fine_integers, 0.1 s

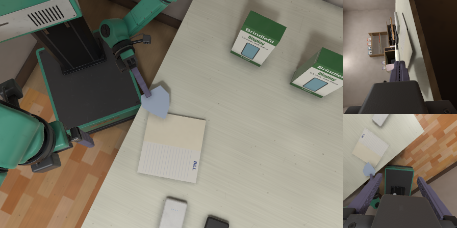R 450 24 386, 0 0 -100, 0 -100 0, 80. L 297 214 51, 98 14 -14, -13 -4 -99, 0. Camera 569 186 958, -20 8 -98, 35 94 1
44958,2369,38590,31396,5,-31,8000,29740,21395,5067,-13926,11853,-10516,0

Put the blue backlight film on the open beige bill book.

44948,2375,38605,31409,7,-17,8000,34318,20381,6153,-15086,11089,-9440,330
